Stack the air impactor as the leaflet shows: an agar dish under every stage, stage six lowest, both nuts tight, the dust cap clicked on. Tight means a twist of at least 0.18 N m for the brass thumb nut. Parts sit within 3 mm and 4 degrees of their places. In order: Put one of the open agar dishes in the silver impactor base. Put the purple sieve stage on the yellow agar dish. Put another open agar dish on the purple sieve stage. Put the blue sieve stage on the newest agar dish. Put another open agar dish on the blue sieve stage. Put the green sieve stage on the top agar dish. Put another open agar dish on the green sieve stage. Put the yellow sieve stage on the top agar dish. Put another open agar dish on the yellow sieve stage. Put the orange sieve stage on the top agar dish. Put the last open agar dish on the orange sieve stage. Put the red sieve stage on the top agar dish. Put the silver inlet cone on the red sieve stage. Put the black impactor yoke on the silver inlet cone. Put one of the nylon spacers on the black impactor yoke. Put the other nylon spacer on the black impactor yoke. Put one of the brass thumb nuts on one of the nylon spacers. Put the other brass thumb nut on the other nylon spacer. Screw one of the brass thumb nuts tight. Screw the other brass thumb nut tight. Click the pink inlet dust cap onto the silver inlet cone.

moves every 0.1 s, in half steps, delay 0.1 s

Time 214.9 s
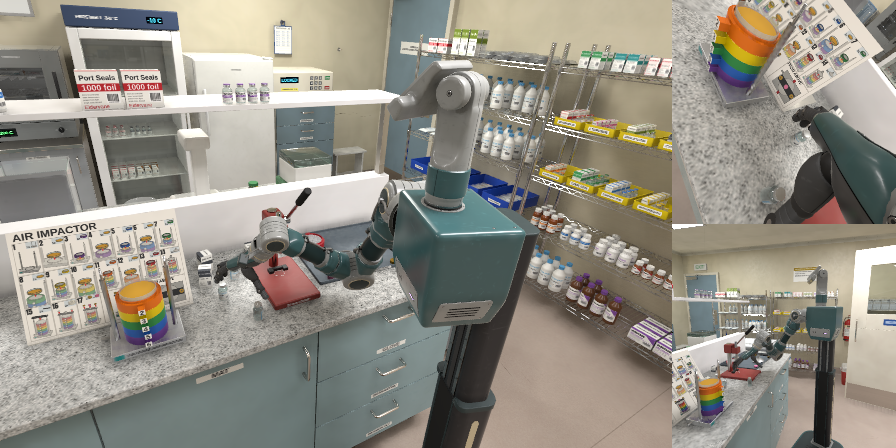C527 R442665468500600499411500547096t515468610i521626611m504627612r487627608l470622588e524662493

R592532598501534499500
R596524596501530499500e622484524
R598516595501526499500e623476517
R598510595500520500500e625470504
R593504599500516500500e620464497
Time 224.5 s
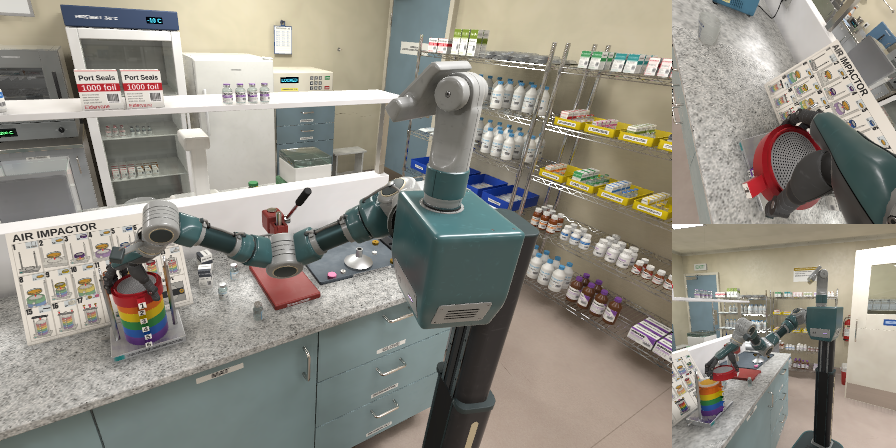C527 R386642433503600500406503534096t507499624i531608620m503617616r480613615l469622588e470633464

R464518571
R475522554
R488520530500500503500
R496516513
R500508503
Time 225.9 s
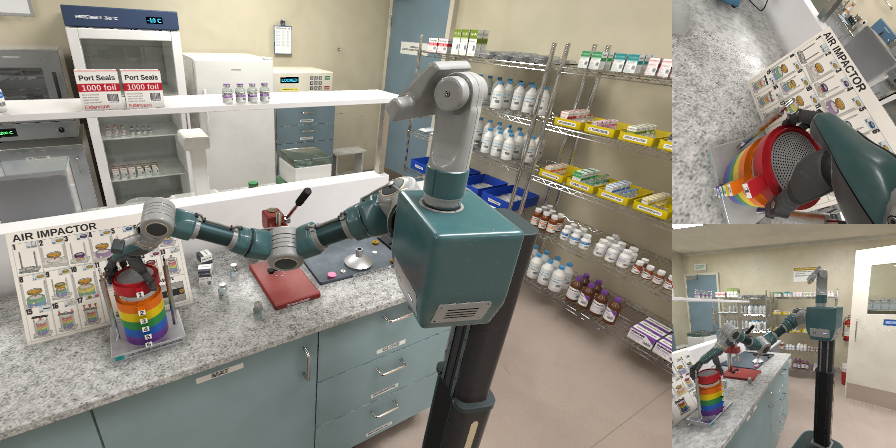C527 R378648448502600499406502534096t507499624i531608620m503617616r480613615l469622588e471632470

hold
R503496497
R501498496
R503504494501504501500
R503506494504506501500
R501508493504506501500
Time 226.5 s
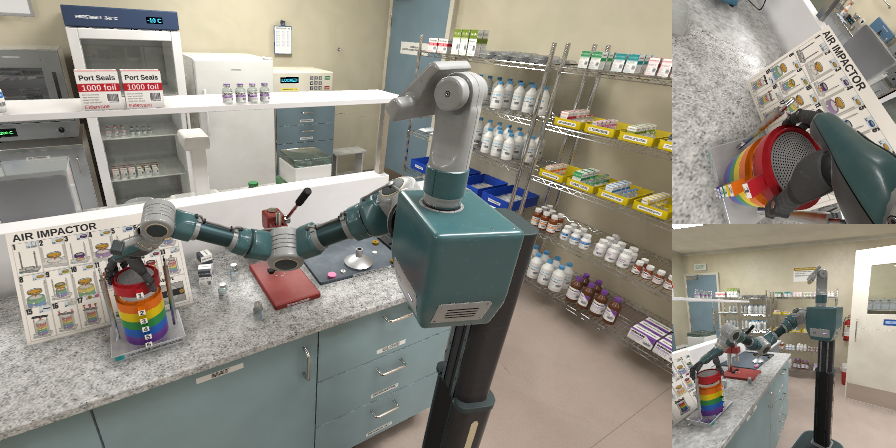C527 R378649447501600500407501536096t507499624i531608620m503617616r480613615l469622588e471632470

R500506494503506500500
R503508497
R504506499
R504506499
R503504497
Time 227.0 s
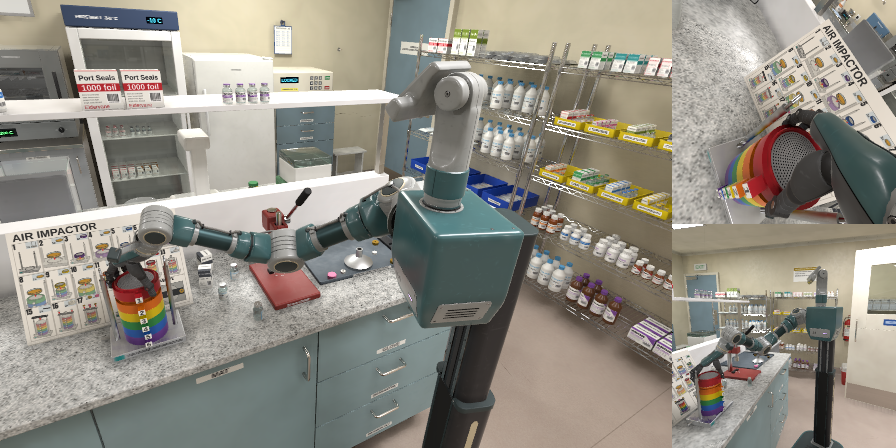C527 R377651447502600501408501539096t507499624i531608620m503617616r480613615l469622588e471633469

R503506497
R503506497
R504506499
R504506499
R504506499
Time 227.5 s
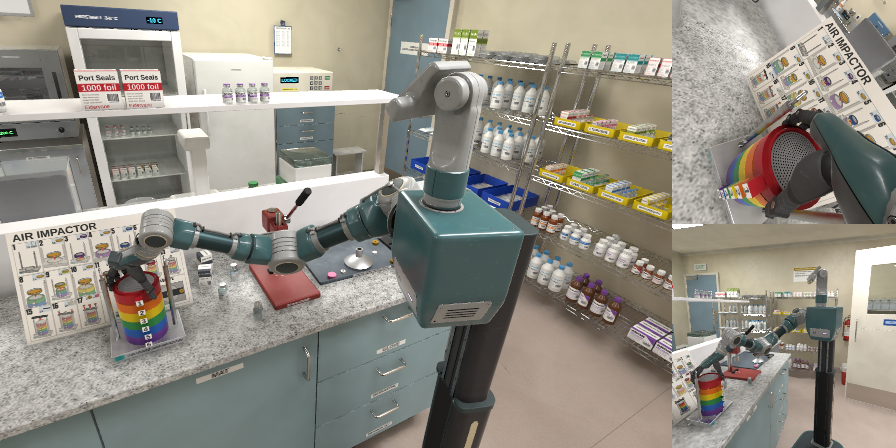C527 R377653447502600501408501539096t507499624i531608620m503617616r480613615l469622588e471634469

hold
R503500497
hold
hold
hold
R503498500
hold
R501500501
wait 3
Rt501505501i500499500m500498500r500498501l501500500
Rt500501500i500500501m500500501r500500501l500500499
Rt500499499i500501499m500501499r500501499l500501499
Rt499498499i500502499m500502499r500502498l500502498
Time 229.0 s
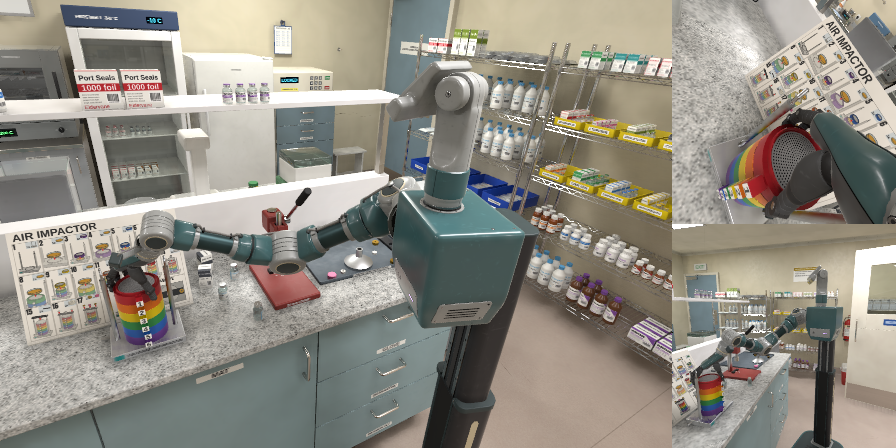C527 R377654447501600501408501539096t507498624i531609619m503617615r480614615l469621588e472634469

Rt500499499i500503497m500503497l500503496
Rt500497499i500504498m500503497r499503498l500503496
Rt502488496i497512494m500508495r502509494l500503496
Rt505474487i494514493m501508496r503509495
Rt504474487i494513492m501507497r504508496l501503496
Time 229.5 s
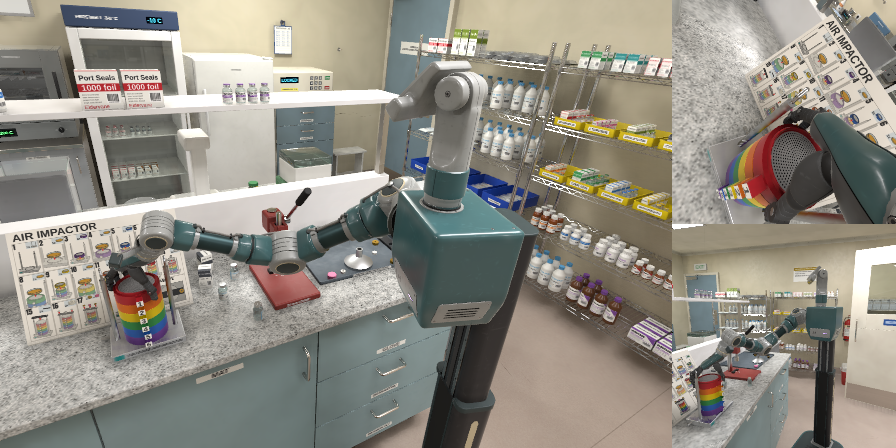C527 R377654447502600501408501539096t507493622i531615616m503622612r481618612l468623586e472634469

Rt502482488i494508494m501504498r505508495l501501498
Rt504491493
Rt504495495i497502498m500502499
R501492499t503505505i498495505m500495505r501493506l502495505
R496482501t501512510i499489510m500489510r501489510l502491509
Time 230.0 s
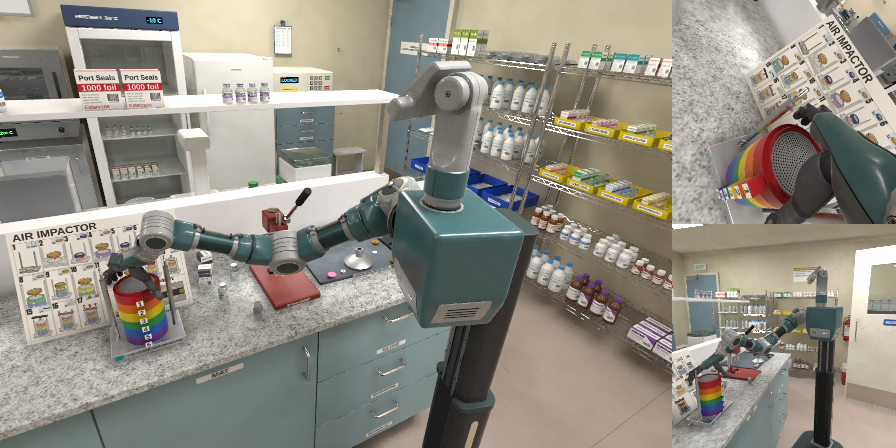C527 R377654447502600501408501539096t514465608i522629607m504630608r487630605l470623586e472634469

R492468503t500511509m500488510r500488509l501488511
R494456500t500509505i500487509m500488509r500488508l500488509
R505454483t500505502i500486508m500487507r500487508l500489507e487476496
R523464456t500504502i500486507m500487506r500489506l500490506
R541474429t500503502i500487505m500487504r500488504l500490505
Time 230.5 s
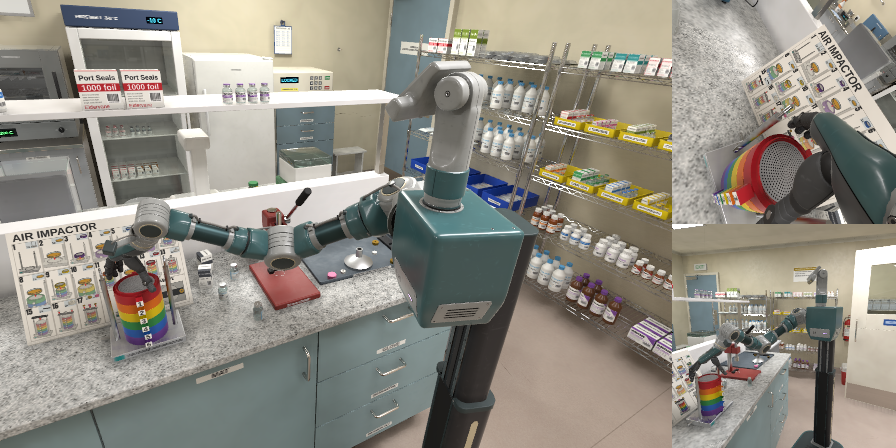C527 R376645446501600501408501539096t515479618i521610622m504611623r488611620l473601604e469629467

R557484404t500504503i500489503m500489502r500488501l500489504
R567494409t500507504i500492501m500490501r500488500l500489503
R575502431t500509504i500490500m500488500r500488500l500492501
R582514473500498500500t500513504i500489500m500488500r500488500l500494500
R588524521t500512502i500489500m500488500r500488500l500495500
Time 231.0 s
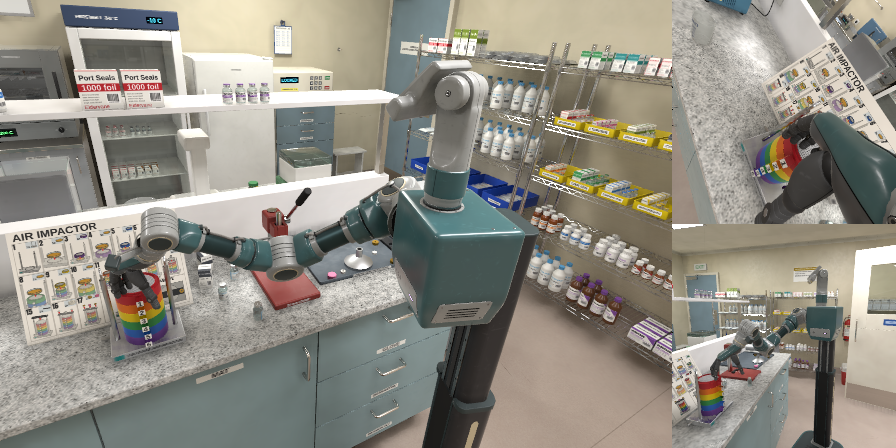C527 R392643425501600501408500538090t515488623i521593626m504593626r488592622l473586609e473638461

R589534564499498499500t500509501i500489500m500488500r500489500e556552574
R583538589t500510500i500496500m500495500r500495500e566546592
R581540601499502499500t500510500i500496500m500495500r500497500e575540595
R581540601501506499500t500510500i500497500
R583542598501512499500t500510500
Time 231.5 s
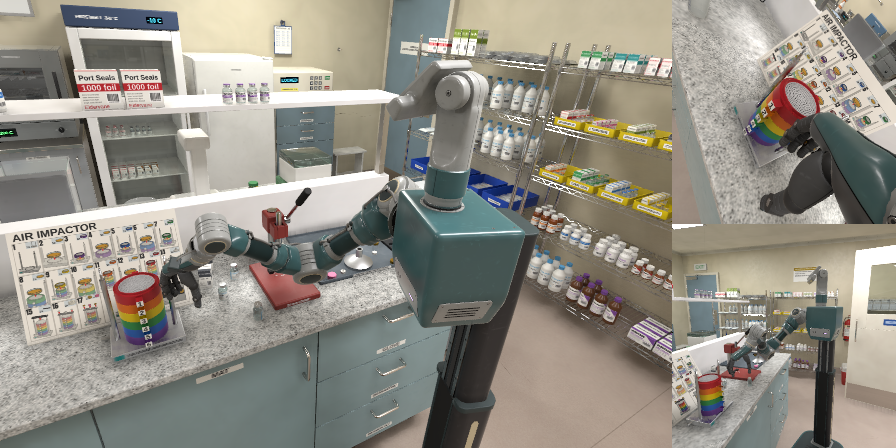C527 R412652442500600500407500538063t515504625i521582626m504581626r488581622l472581609e487648479

R585544593501518499500t500501500
R589546589500524500500t501512499i500492499m500496499
R592546586500532500500t500502500i500499500m499500500
R595546586501538499500t500506499i500498499m500499499
R595542586501540499500t500499500i500504500m500502500
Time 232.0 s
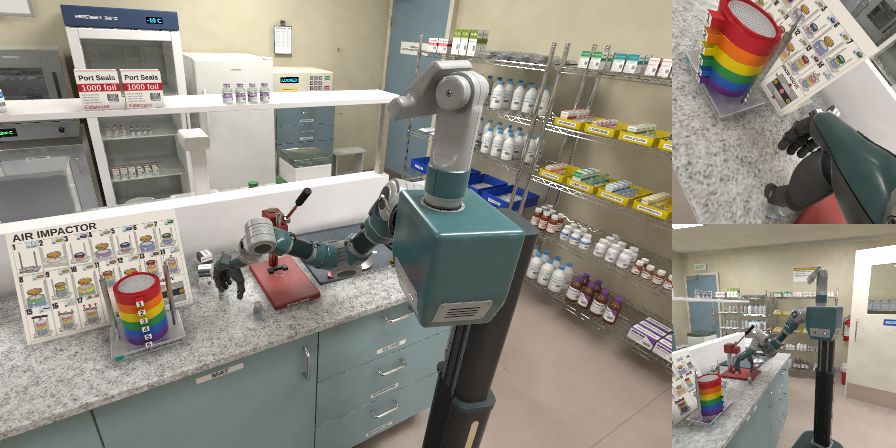C527 R435664466500600500416500554045t515516624i521575625m504576625r488580622l472581609e514655498

R595536586501542499500
R596528591501544499500e608492532
R596520593501544499500t500499500
R593514596503544500500
R592508598503542500500
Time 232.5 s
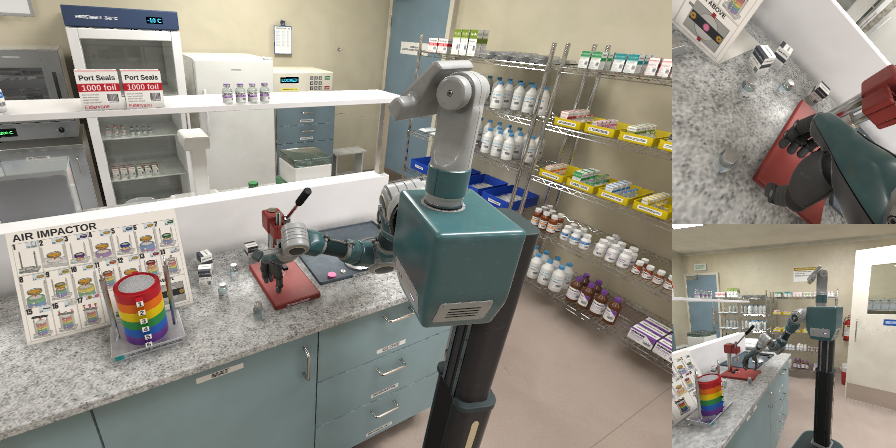C527 R460672490500600499442501581048t515515624i521578625m504578625r488580622l472581609e543655506

R591504599501542499500
R591498599501540499500
R589496601501534499500e590478487
R588492602503528500500e588472487
R586490603503520500500e583470483
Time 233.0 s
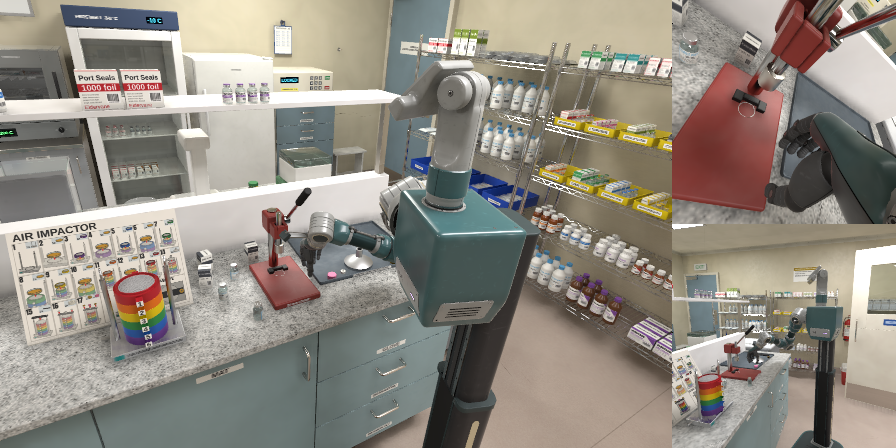C527 R486673519500600499476501597049t515515624i521578625m504578625r488580622l472581609e573650503

R585486602501512499500e578468480
R585482602e573464482
R581480601501500501500e568462482
R578480601501494501500e552474478
R572488592503490500500e532494473
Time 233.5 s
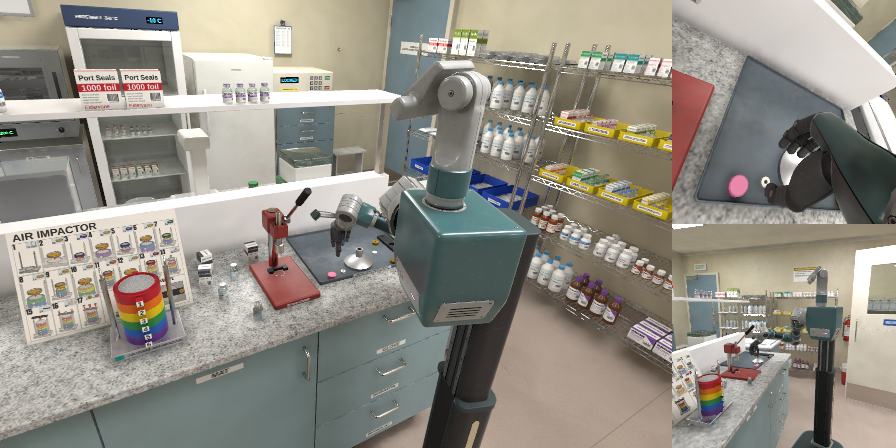C527 R506669543500600499483501599049t515515624i521578625m504578625r488580622l472581609e589642499

R563500581503490500500e521500476
R548516563501492501500e504514476
R532530542e494522477
R517536522e493518482
R507528507501498499500e496510490
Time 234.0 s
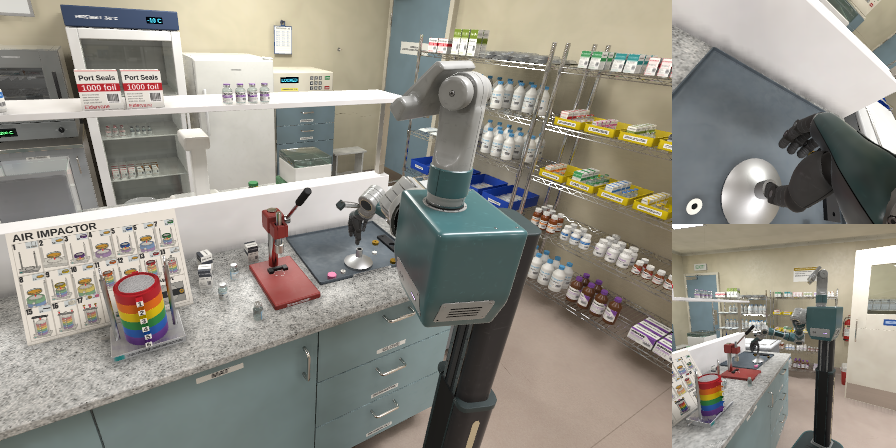C527 R521671563499600499476501597049t515515624i521578625m504578625r488580622l472581609e594643492

R501516499e499506496
R497506497e497502500
Re499500501
hold
hold
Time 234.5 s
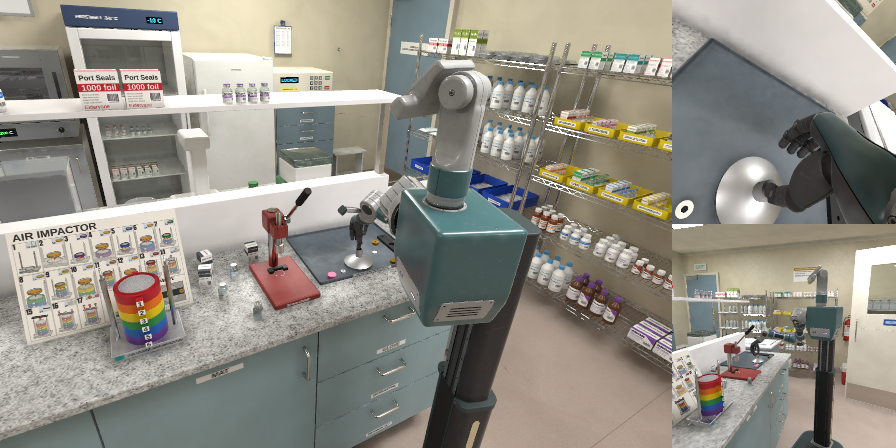C527 R522675565500600500475500597049t515515624i521578625m504578625r488580622l472581609e594645491

hold
hold
R494500497
hold
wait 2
R503498489
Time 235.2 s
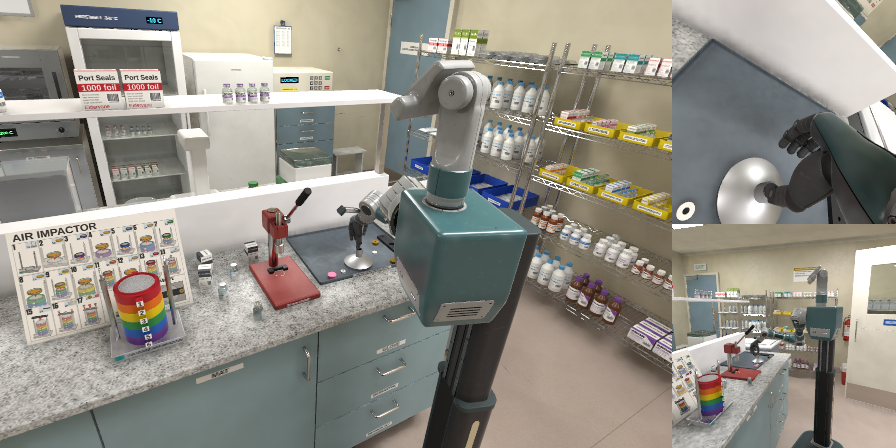C527 R522675565500600500475500597049t515515624i521578625m504578625r488580622l472581609e593645491

R505498480
R511496472
R512496467
R510498473
R505500483
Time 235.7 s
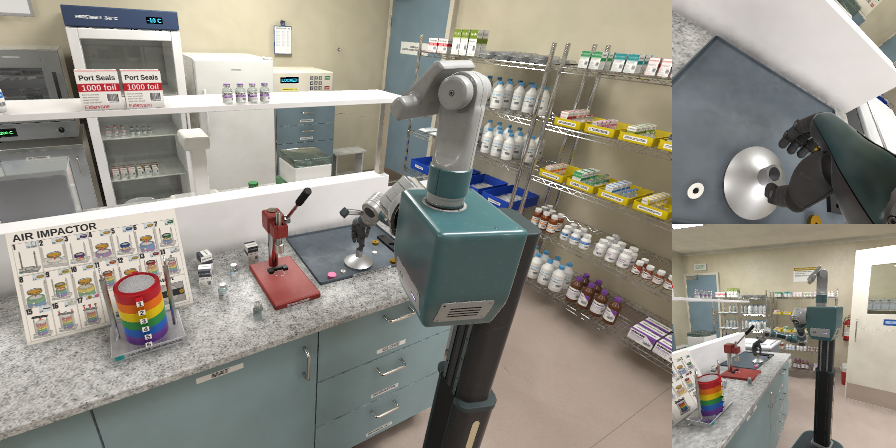C527 R524675559500600500475500597049t515515624i521578625m504578625r488580622l472581609e596645487

hold
hold
R497498497
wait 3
R499508499t500506500i500495500m500495500r500494500l500494500
R499516499t500511500i500489500m500489500r500489500l500488500
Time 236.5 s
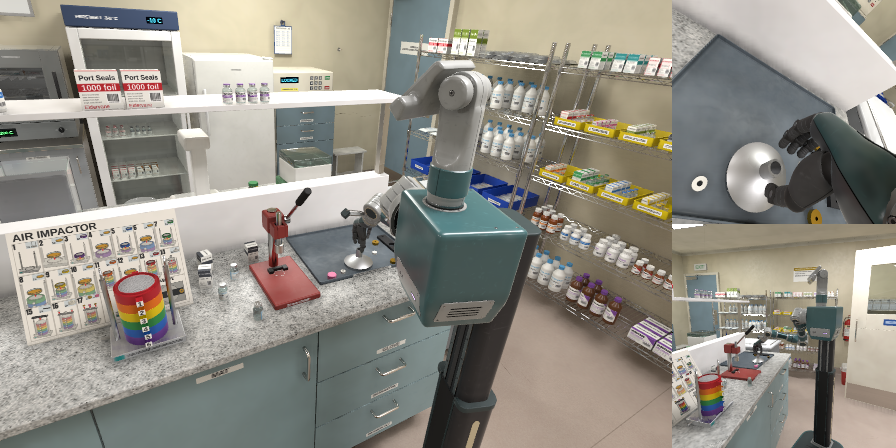C527 R525675558500600500475500597049t515515624i521578625m504578625r488580622l472581609e597645485

R499526496t500512500i500489500m500488500r500488500l500488500
R499530496t500511500i500489500m500488500r500488500l500488500
R500524497t500507500i500493500m500496500r500493500l500495500
R499514499t500505499i500497500r500494500l500495500
R499506499t501511496i500495498m500499499
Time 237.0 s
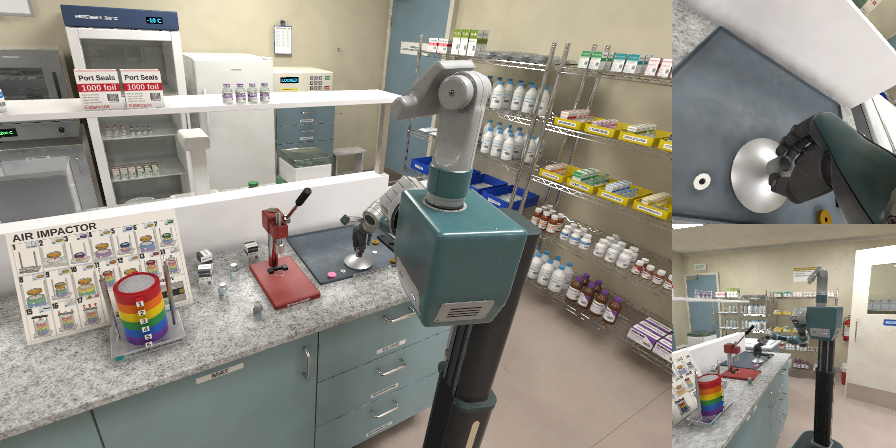C527 R525681558500600500475500597021t515528625i521564625m504564625r488564622l472565609e596647483

Rt502519493i499491497m500496498
Rm500495498
Rt501518494i499488497m500493498r500498500l500498500
Rm500492498
Rt501514496i500490497m500493498
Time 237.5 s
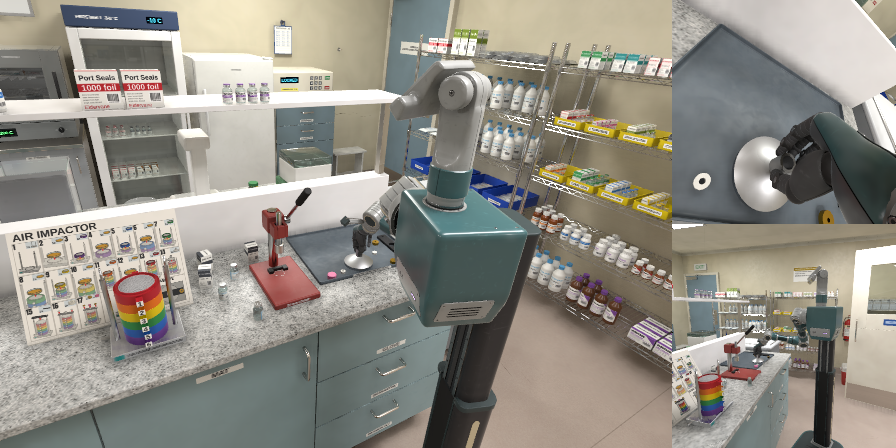C527 R525682558500600500475500597017t516532623i521564625m504565625r488561622l472563609e596647482

R499488499t500511497i500492497m501494498
R499476496
R497472497t501513496
R497474497t501512496i499494498
R499482499t501515496i499493498
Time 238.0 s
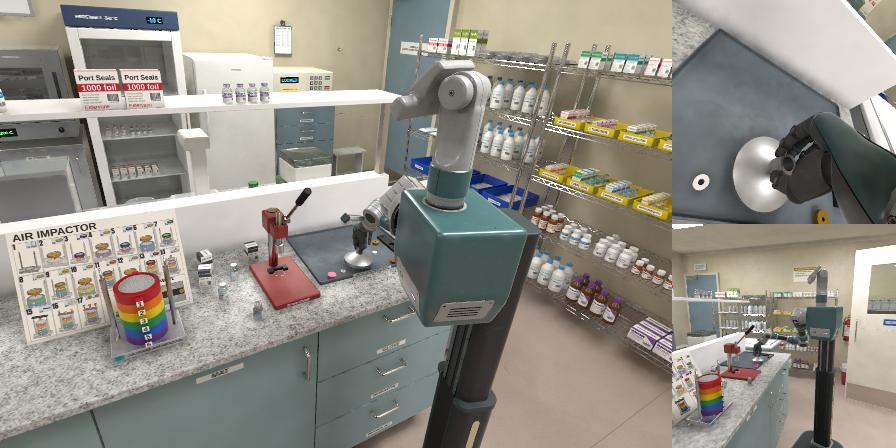C527 R525678558500600500475500597017t515531624i521562625m504564625r488559622l472561609e596646483

Rt501517495i499492498m500493498
Rt502519494i500490497m500492497
hold
R497498497i499487496m501490496r500498500l500498500
R496486496i499488496
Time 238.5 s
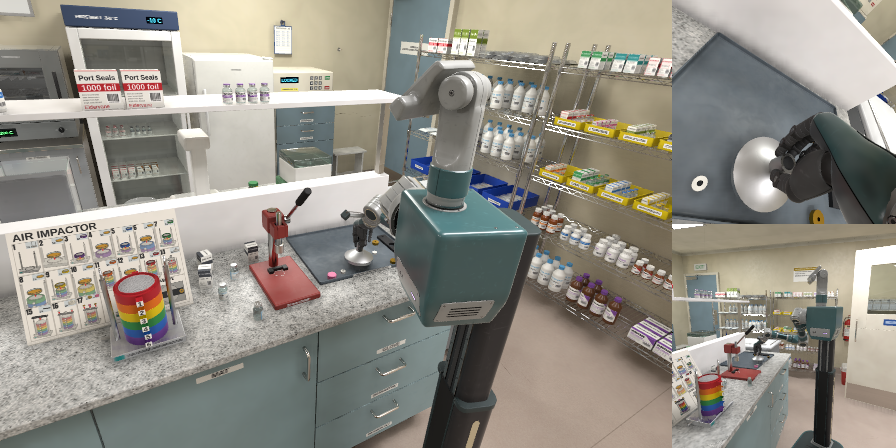C527 R525676558500600500475500597016t516533624i522562625m504565626r488559622l472561609e596646484

R491474489500494500500
R474468472500478500500
R455470454501462501500e514476517
R440482439501448501500e512480514
R431498427500440500500e493506502
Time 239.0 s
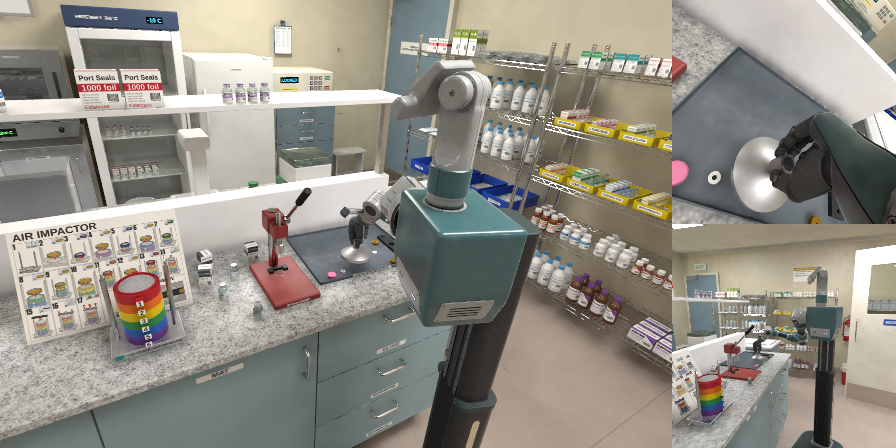C527 R518670551500600500457500590016t516532624i522561625m504564625r488557622l472559609e599642487

R422506419500436500500e485514504
R417508411500436500500
R415504404500438500500
R415500398499442501500
R415494392499448501500
